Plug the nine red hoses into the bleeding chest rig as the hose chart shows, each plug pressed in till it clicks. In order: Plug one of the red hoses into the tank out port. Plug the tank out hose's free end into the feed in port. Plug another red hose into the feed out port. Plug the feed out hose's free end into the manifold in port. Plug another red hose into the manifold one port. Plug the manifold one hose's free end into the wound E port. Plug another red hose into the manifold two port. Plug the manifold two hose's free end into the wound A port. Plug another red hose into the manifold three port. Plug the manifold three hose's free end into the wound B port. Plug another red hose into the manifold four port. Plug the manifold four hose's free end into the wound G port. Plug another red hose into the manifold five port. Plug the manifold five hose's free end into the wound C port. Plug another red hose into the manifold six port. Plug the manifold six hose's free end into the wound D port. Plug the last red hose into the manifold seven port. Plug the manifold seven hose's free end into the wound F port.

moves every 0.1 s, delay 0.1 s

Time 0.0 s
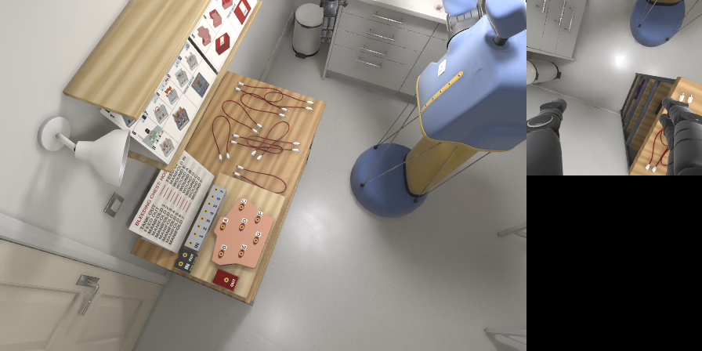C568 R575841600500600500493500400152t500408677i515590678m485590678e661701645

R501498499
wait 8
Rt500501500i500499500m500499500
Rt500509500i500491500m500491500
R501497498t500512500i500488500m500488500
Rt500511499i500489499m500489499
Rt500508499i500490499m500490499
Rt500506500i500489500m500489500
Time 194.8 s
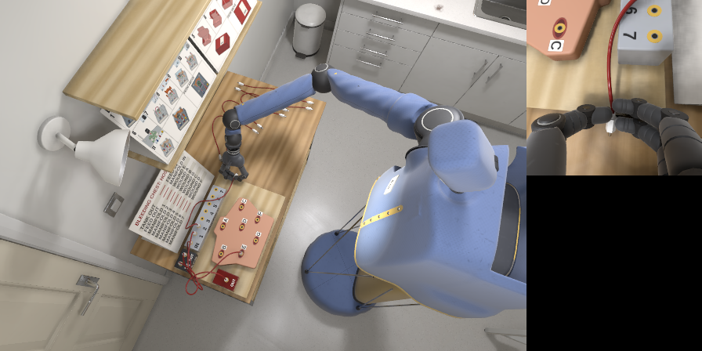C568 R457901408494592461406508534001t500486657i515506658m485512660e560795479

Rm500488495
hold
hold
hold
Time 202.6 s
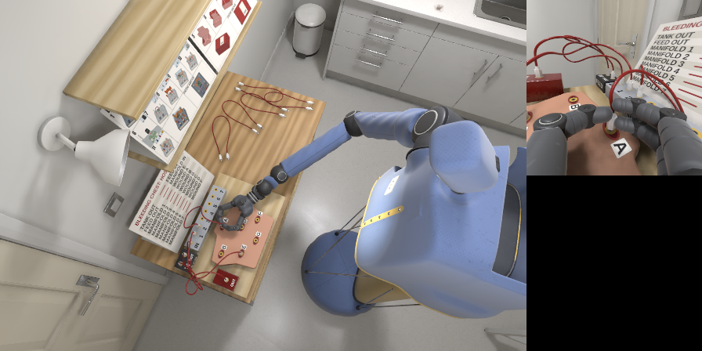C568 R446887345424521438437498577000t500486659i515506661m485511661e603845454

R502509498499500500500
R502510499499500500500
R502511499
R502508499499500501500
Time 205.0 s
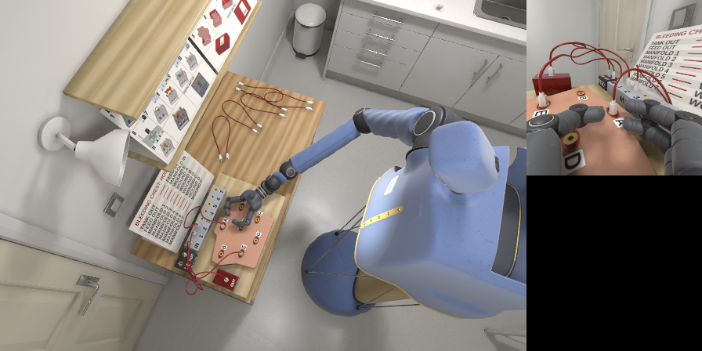C568 R458887354423515438437498578026t500475659i515524660m485524660e617844460

R541478533501499501500e537472535
R527480532509494503500e519466538
R513484530517489505500e499461539
R504490524520485506500e484460536
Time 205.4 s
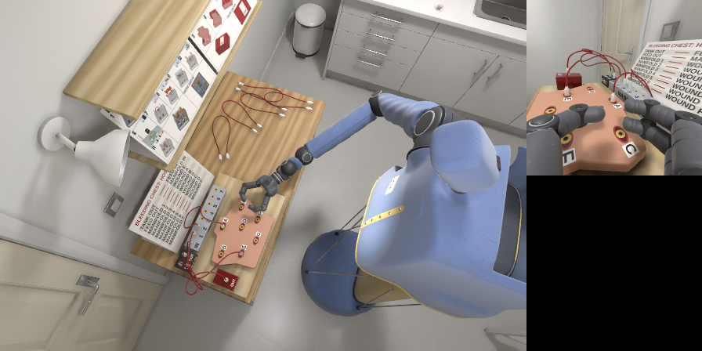C568 R475879370425517437435492575026t500475659i515524660m485524660e631831476

R502494518521482506500
R501496514521481507500
R501497512520481507500
R501497512519480507500
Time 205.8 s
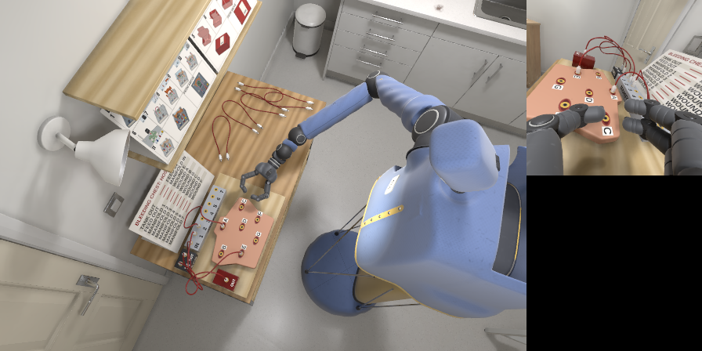C568 R477877379438531428422465552026t500475659i515524660m485524660e623816489

R500498512519479507500
R499500511518478507500
R498501511517478508500
R497501512516477509500e460473508
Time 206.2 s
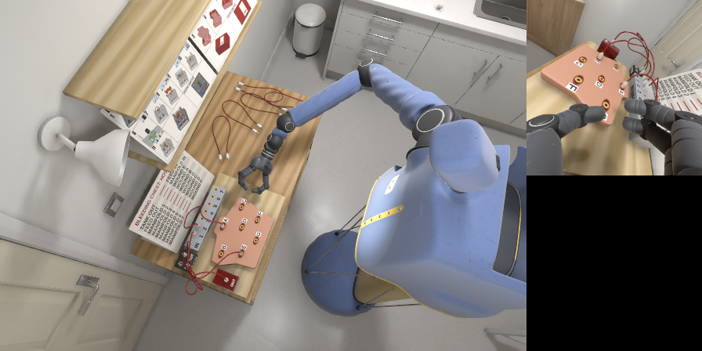C568 R478877384456546423417446515026t500475659i515524660m485524660e611804495

R497502513516476508500
R497503514515476508500
R496503514513476509500
R495504514512475510500
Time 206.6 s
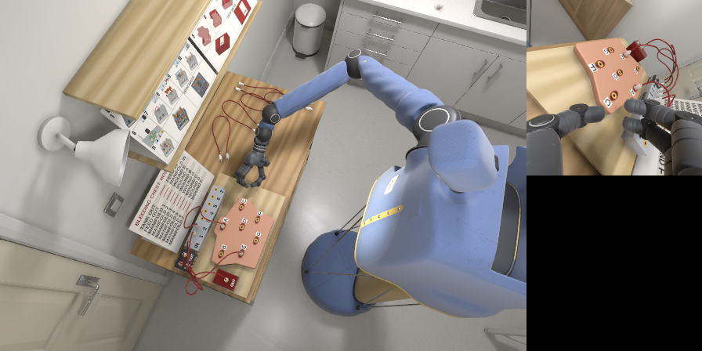C568 R477879390475558423428436475026t500475659i515524660m485524660e595794497

R494505515512475510500
R493506515511476510500
R492506516511475511500
R492506516510475512500e461475491
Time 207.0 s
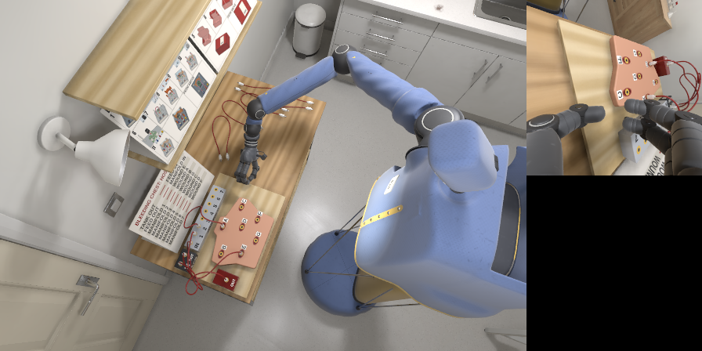C568 R476882398492568427454433442026t500475659i515524660m485524660e580785496

R491507517510476512500
R490507517510477512500
R489506517510476512500
R489505518510476512500
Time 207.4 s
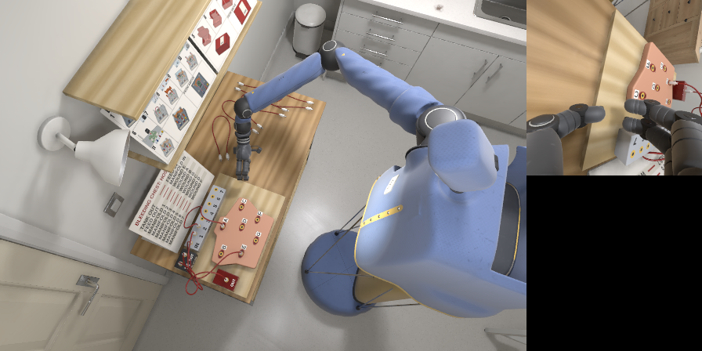C568 R473886405502576435486436425026t500475659i515524660m485524660e566776492

R489505517509477513500
R489504517510477513500
R489503516510477512500
R488502516510477512500e477478490
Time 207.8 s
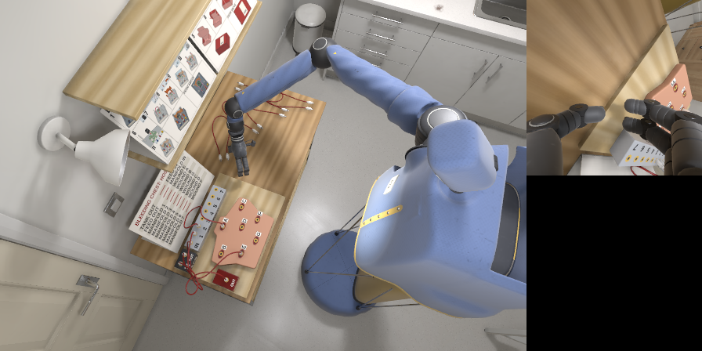C568 R467889414508586449531449420026t500475659i515524660m485524660e555768489

R488502516510477512500
R488501516511476511500
R489500515511476510500
R489499515511476509500
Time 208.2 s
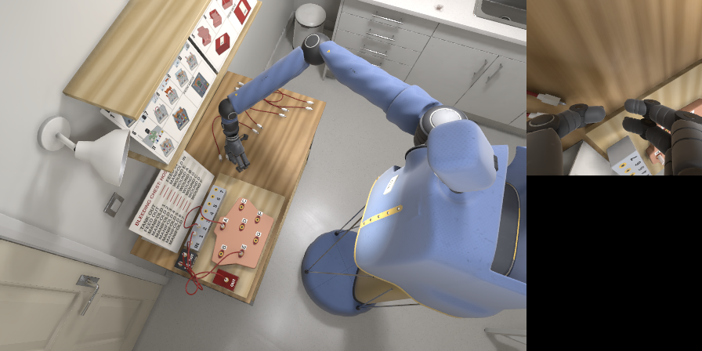C568 R462891422507593464566469432026t500475659i515524660m485524660e547759485

R489499515511476509500
R488499515512476508500
R488499517512476508500
R486498519512476507500
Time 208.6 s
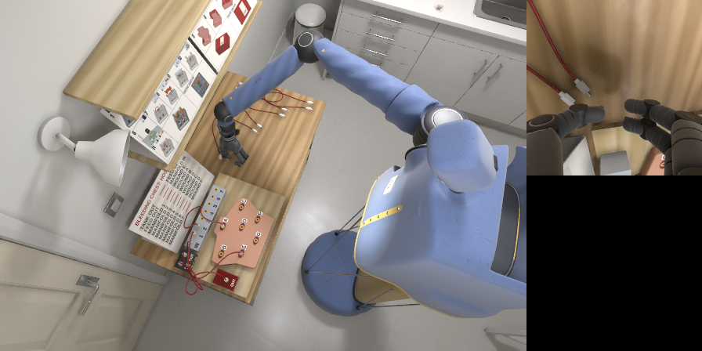C568 R456892430504598482590488458026t500475659i515524660m485524660e540751481

R487501521511477505500e483487486
R487507522508481503500e483494485
R490513521506488501500
R494512512503494501500
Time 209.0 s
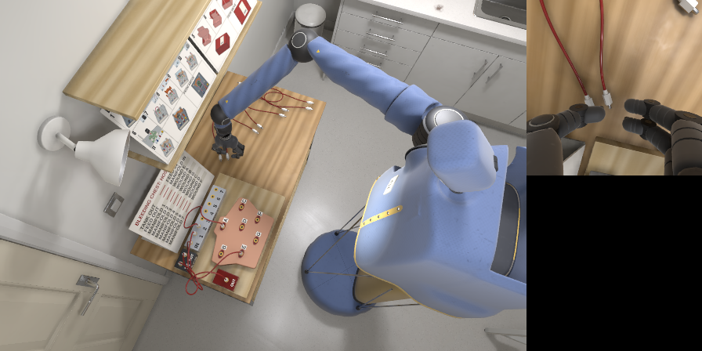C568 R450894440500600497599499490026t500475659i515524660m485524660e534745476

R499508503
hold
R501499498
hold
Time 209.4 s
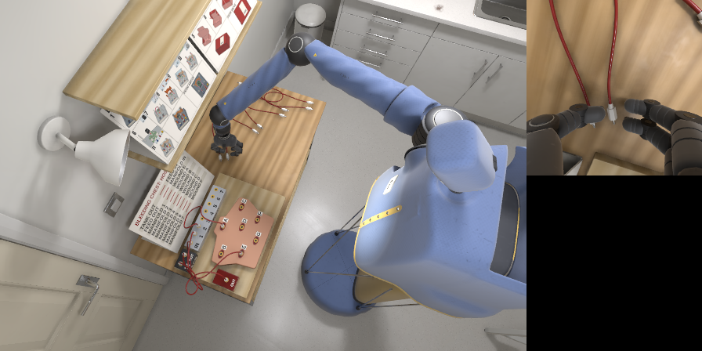C568 R449898444500600499600500495026t500475659i515524660m485524660e532747474

hold
hold
R500501499
R499503500500499500500
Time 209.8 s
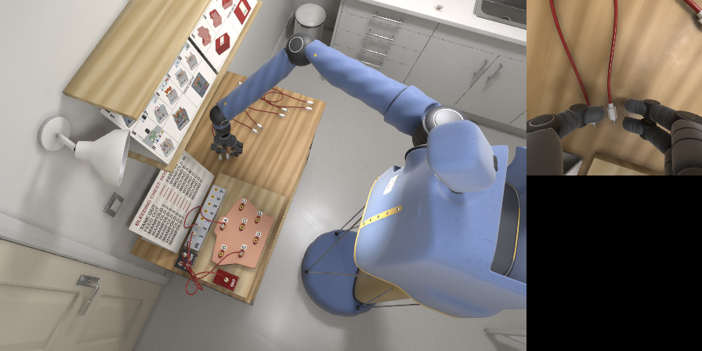C568 R448898444500600500600500495026t500475659i515524660m485524660e532747474

R498503500500498499500
R498503500
R499503498
R501503498
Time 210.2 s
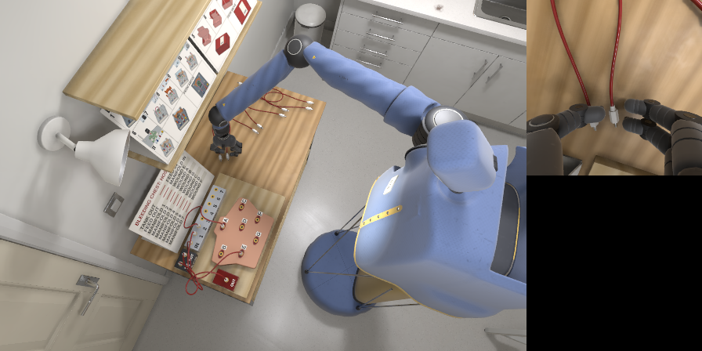C568 R448900444501600499600499497026t500475659i515524660m485524660e531749472

R501503499
R500504499
R500504499
R501504499
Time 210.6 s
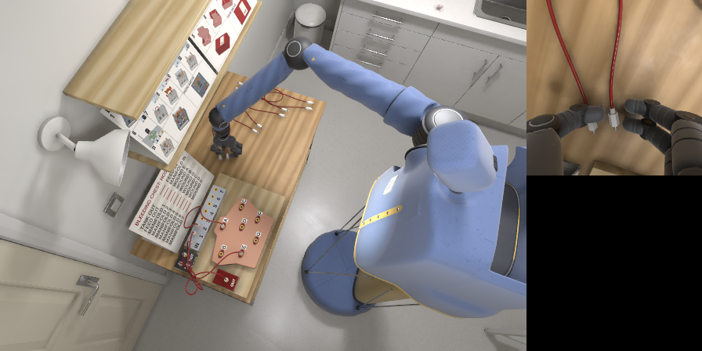C568 R448902444501600499600499497026t500475659i515524660m485524660e530750472

R501504499
R501504498
R501504498
R501497499
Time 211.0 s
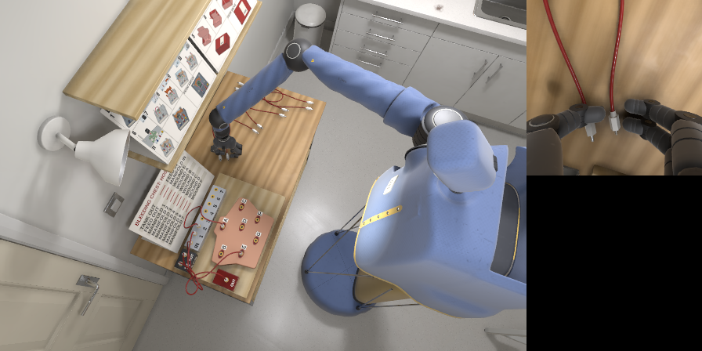C568 R447904444500600499600500496026t500475658i515524660m485524660e530752471

hold
hold
hold
hold
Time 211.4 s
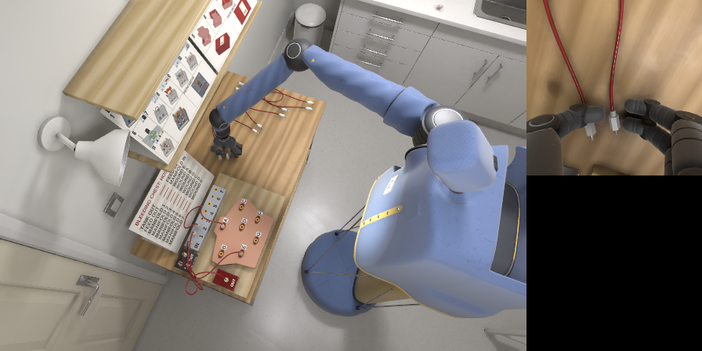C568 R447904444500600499600500497026t500475658i515524660m485524660e530752471

hold
hold
R501499498
hold
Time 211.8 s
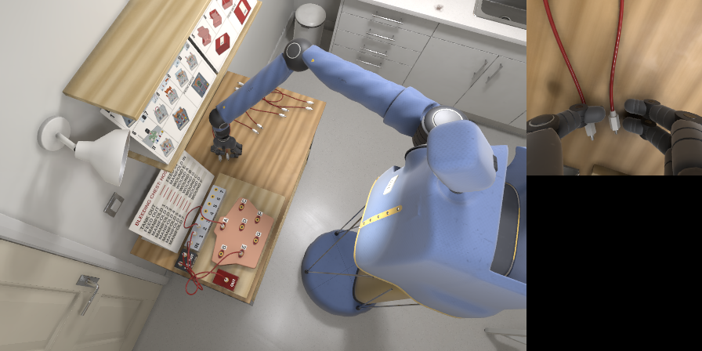C568 R447904444500600499600499497026t500475659i515524660m485524660e530751471

hold
hold
Rt500504500i500495500m500495500
hold
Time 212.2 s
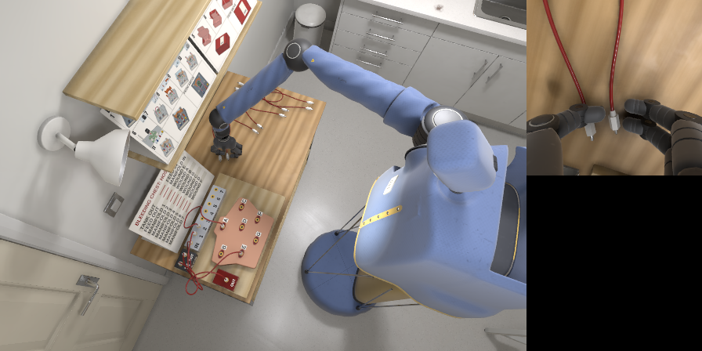C568 R447904444500600499600499497026t500475659i515524660m485524660e530752471

R501499499t500504500i500495500m500495500
Rt500503500i500495500m500495500
Rt500503500i500495500m500495500
Rt500503500i500495500m500495500
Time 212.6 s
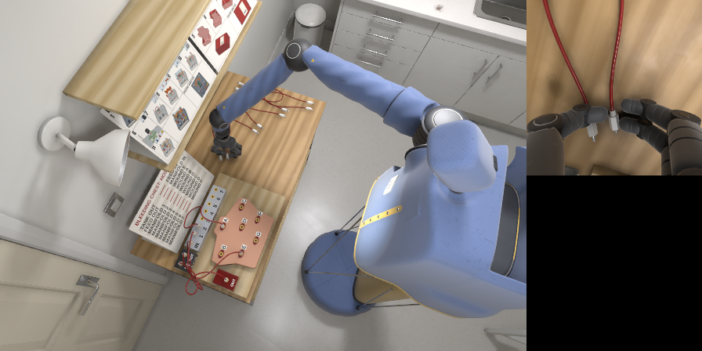C568 R447904444500600499600500497017t500479659i515519660m485518660e530752471

Rt500504500i500495500m500495500
Rt500504500i500495500m500495500
Rt500499500i500495500m500500499
Ri500495500
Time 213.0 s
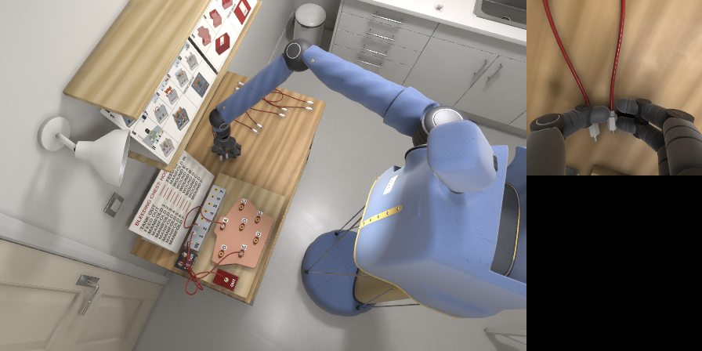C568 R448904444500600499600500497007t500483659i515512660m485513661e530752471

Ri500495500
Ri500495500
Rt500501500i500498500
Rt500505498i500499498m500497499
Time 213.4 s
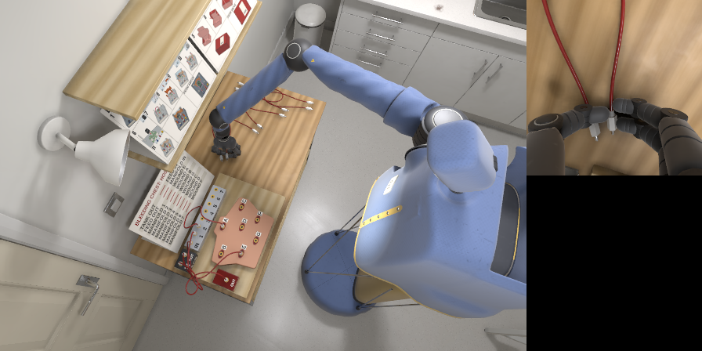C568 R448904444501600499600499497006t500481659i515506660m485514660e530752471

hold
Ri500499499
Ri500498499
Rt500504498m500497499
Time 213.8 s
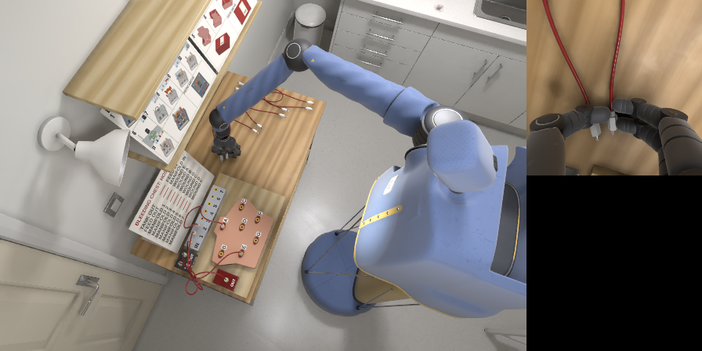C568 R448904444501600499600499497004t500483658i515506659m485514660e530752471

R501499499t500505498i500497499m500496499
hold
R500500499t500506497i500496498m500495498
hold
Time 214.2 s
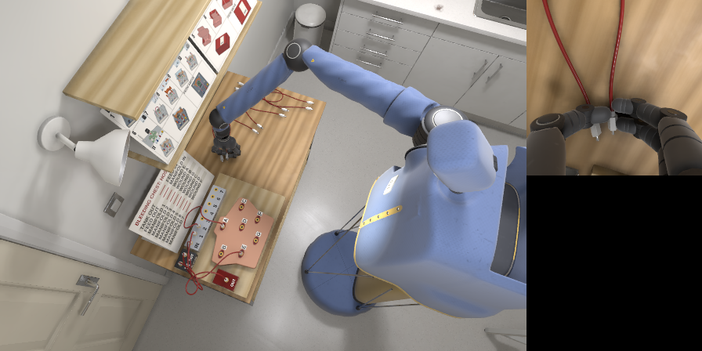C568 R448904444501600499600499497003t500484658i515506660m485513660e530752471

Rt500507497i500495498m500494498
hold
R501498499t500508496i500495497m500493497
R501496499i500494496
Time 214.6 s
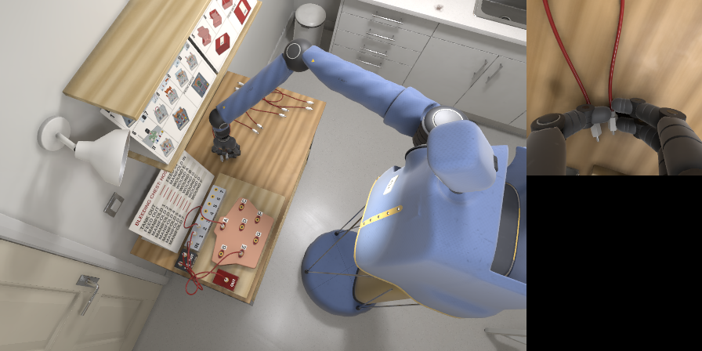C568 R447904444500600499600500497002t500484659i515505660m485513660e530752471

R501494499t500509495m500492497
R501491499t500508496i500495497m500493497
R500489498t500506497i500496498m500494498
R500489498
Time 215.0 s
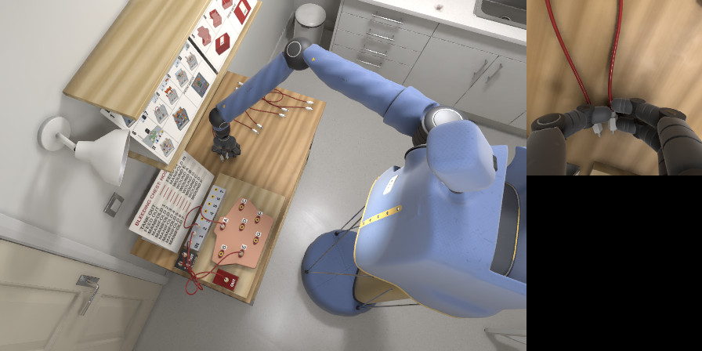C568 R448902444501600499600499497002t500485659i515505660m485513660e531751472

R500491499
hold
hold
hold
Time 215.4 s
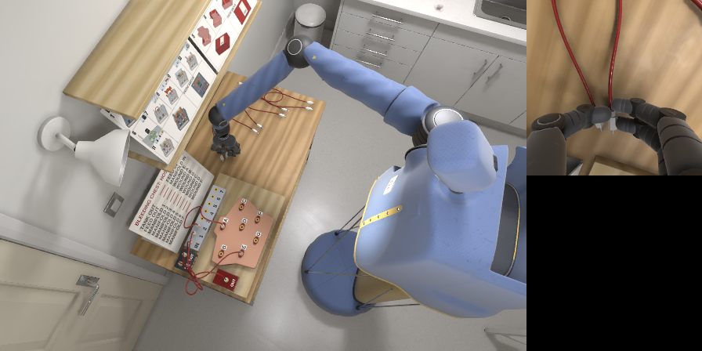C568 R447899444500600499600500497002t500484659i515505660m485513660e531749473

R501496499
R501493499
R503487498
R507481496
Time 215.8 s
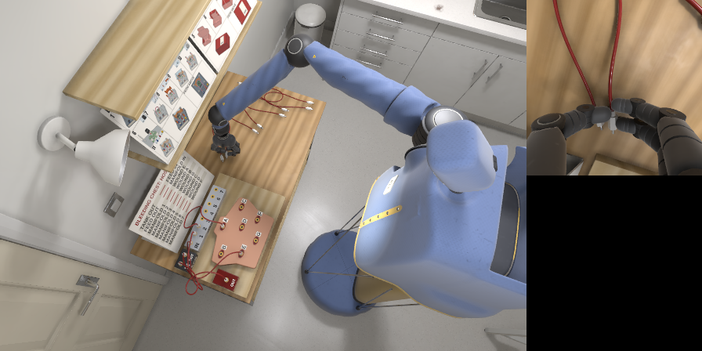C568 R447898444500600499600500497002t500484659i515505660m485513660e531748473

R517477492501502500500
R526474488502505500500
R529465487503509500500t500507496i500495497m500493497e514478515
R526454489504514500500t500508496i500494497
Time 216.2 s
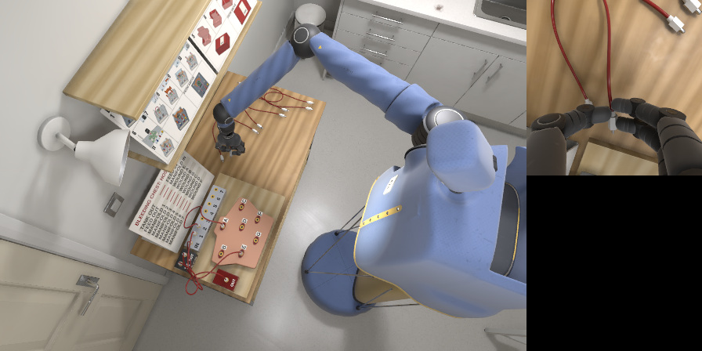C568 R454889441500600501600500493002t500484659i515505660m485513660e536742479

R521448490505517500500t500510495i500493496m500491496
R518449491505519500500t500511494
R516448492505520501500t500512493i500492495m500489495
R516449492505520501500t500513492i500491494m500488494e506474504
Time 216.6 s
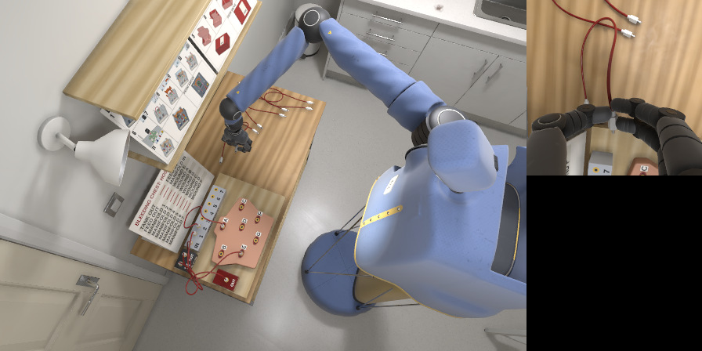C568 R465866437499600509594504466001t500485659i515504660m485513660e542730485

R515448493504520501500e506472503
R516448494503521500500i500491494e507473503
R516448495502521500500
R516448495501521500500
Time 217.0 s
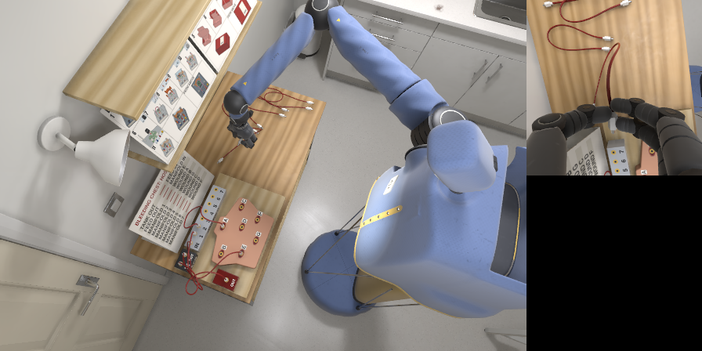C568 R472844435499599514579509439001t500485659i515504660m485513660e547717488

R516448497500521500500
R515447498500521500500e513476505
R514447499499521500500e515474505
R512448501499522500500e516476505
